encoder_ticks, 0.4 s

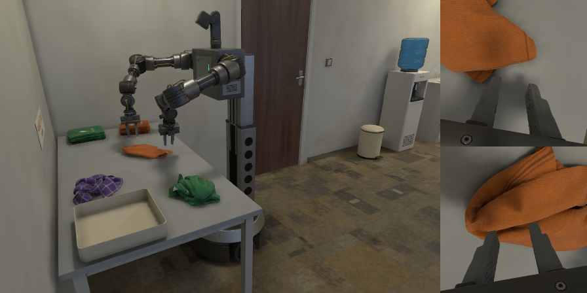R joints 91 21 -121 87 -47 6 82, 561 -140 889, 3 22 -97, -97 24 3, 36. L joints 76 19 -105 114 -59 -21 86, 394 45 867, 1 -29 -96, -100 3 -2, 30. Torso joints 805. Base. Camera 840 1627 1454, -41 -84 -36, -89 45 -2
3088,2284,672,3041,1511,2119,2978,36,2917,2259,849,3343,1374,1811,3031,30,805,0,0,2048

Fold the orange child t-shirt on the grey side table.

3087,2313,646,3204,1559,1997,2892,36,2891,2212,837,3292,1379,1794,3018,30,811,0,0,2048
